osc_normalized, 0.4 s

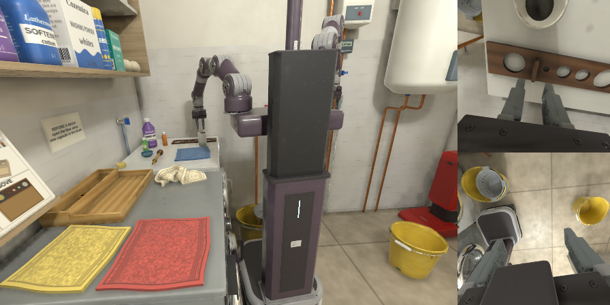R 323 -433 206, 0 0 -100, 0 -100 0, 94. L 581 361 104, 17 -2 -99, 8 100 0, 29. Base. Camera -848 352 416, 93 -12 -34, -14 -99 -4

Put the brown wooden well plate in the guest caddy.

[0.000, 0.000, 0.000, 0.000, 0.000, 0.000, -1.00, 0.049, -0.006, -0.347, -0.001, 0.005, -0.001, 0.37, 0.000, 0.000, 0.000]
